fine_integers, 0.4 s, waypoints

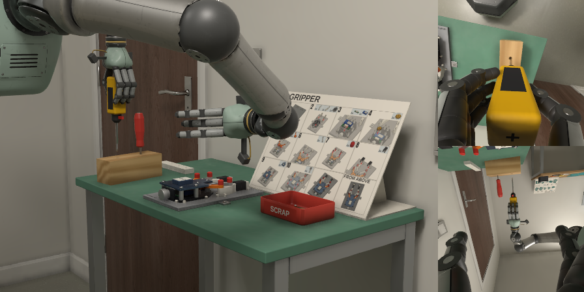R 476 -212 223, 5 99 -10, -100 5 1, 126, tips 0 -75 145, 23 102 129, 0 74 147, -23 102 129. L 487 243 248, -1 1 -100, -6 100 1, 36, tips 0 28 145, 23 -24 145, 0 -26 146, -23 -21 146. Base. Camera -473 -1365 414, 63 76 -17, 77 -64 0
47596,-21168,22286,-12453,13103,11311,12610,0,-7535,14522,2303,10244,12887,0,7382,14679,-2303,10247,12915,48698,24291,24791,973,-31305,-124,3604,0,2805,14461,2303,-2440,14541,0,-2569,14611,-2303,-2121,14625,0,0,0

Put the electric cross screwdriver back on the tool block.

47566,-21163,22243,-12496,13081,11281,12610,0,-7414,14543,2303,10218,12927,0,7291,14684,-2303,10207,12932,48599,24206,21369,894,-31315,-85,2178,0,222,13564,2303,-921,14116,0,-1036,14232,-2303,-815,14129,-40,22,0
